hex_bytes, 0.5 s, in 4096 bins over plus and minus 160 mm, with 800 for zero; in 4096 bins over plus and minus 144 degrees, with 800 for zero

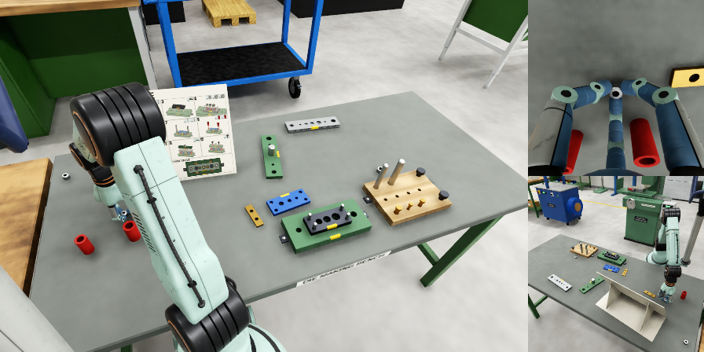R -400 741 536, -1 100 1, 92 2 -39, 13, tips 0 -15 146, 12 8 146, -12 7 146. Base. Camera 759, 2 73 69, 100 -3 0

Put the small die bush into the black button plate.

8518D36318018007EBFEE800800800800800800800800800800800800
